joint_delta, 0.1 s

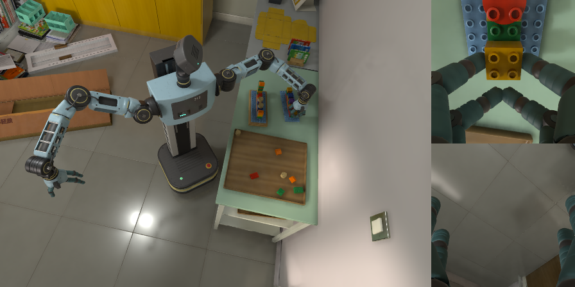R joints 32 131 -57 84 -54 79 50, 215 -670 229, 0 0 -100, 0 100 0, 112, tips 19 -66 131, 19 66 131, -19 66 131, -19 -66 131. L joints 87 105 -98 84 -88 79 41, 294 643 68, 0 0 -100, 46 89 0, 26, tips 19 21 130, 19 -21 131, -19 -6 127, -19 6 127. Torso joints 640. Base. Camera 844 -306 1358, -40 27 -88, 47 88 5

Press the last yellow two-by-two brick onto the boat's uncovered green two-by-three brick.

L497500494500502491499485t500487496i500521492m500506497r500493497 B500500500
